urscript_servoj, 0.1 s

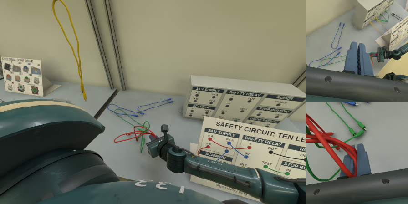R joints 64 -2 -108 95 7 -42 72, 344 243 92, 36 76 -54, 90 -44 -1, 4. L joints 67 112 -10 90 132 -100 -18, 250 483 616, 71 -35 -61, -45 -89 0, 2. Torso joints 498. Base. Head 37 40. Camera 97 52 586, 61 46 -64, 61 -80 0
servoj([1.1209, -0.0342, -1.8890, 1.6630, 0.1299, -0.7275, 1.2553]) # right
rq_move(247) # right
servoj([1.1687, 1.9618, -0.1678, 1.5637, 2.3105, -1.7407, -0.3091]) # left
rq_move(251) # left
set_torso([0.498])
set_base([0.000, 0.000, 0.0000])
set_head([0.6501, 0.6988])

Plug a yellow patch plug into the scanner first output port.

servoj([1.1217, -0.0336, -1.8886, 1.6634, 0.1309, -0.7265, 1.2552]) # right
rq_move(254) # right
servoj([1.0644, 1.9566, -0.1304, 1.6994, 2.2513, -1.5969, -0.1748]) # left
rq_move(255) # left
set_head([0.6491, 0.6987])
